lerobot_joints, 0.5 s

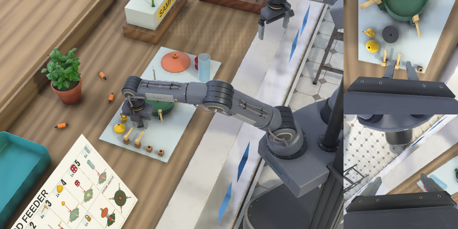R joints -50 24 -8 73 -11 96 43, 377 7 1268, 0 0 -100, 0 100 0, 110. L joints 63 27 24 60 -22 81 91, 368 634 1096, 4 -4 -100, -72 -69 0, 30. Torso joints 581. Base. Camera -742 1033 2536, 58 -28 -77, -50 -87 -6
{"right_j1.pos": -50.5, "right_j2.pos": 24.3, "right_j3.pos": -8.0, "right_j4.pos": 73.5, "right_j5.pos": -11.3, "right_j6.pos": 96.2, "right_j7.pos": 42.9, "right_grip.pos": 100, "left_j1.pos": 63.5, "left_j2.pos": 27.3, "left_j3.pos": 24.2, "left_j4.pos": 59.5, "left_j5.pos": -22.3, "left_j6.pos": 81.4, "left_j7.pos": 90.9, "left_grip.pos": 28, "t1.pos": 580.9, "forward.pos": 0.0, "left.pos": 0.0, "turn_left.pos": 0.0}

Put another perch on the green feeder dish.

{"right_j1.pos": -50.4, "right_j2.pos": 24.3, "right_j3.pos": -8.0, "right_j4.pos": 73.5, "right_j5.pos": -11.3, "right_j6.pos": 96.2, "right_j7.pos": 42.9, "right_grip.pos": 100, "left_j1.pos": 65.0, "left_j2.pos": 31.5, "left_j3.pos": 22.6, "left_j4.pos": 57.3, "left_j5.pos": -25.9, "left_j6.pos": 78.7, "left_j7.pos": 80.8, "left_grip.pos": 28, "t1.pos": 581.0, "forward.pos": 0.0, "left.pos": -0.3, "turn_left.pos": 0.0}
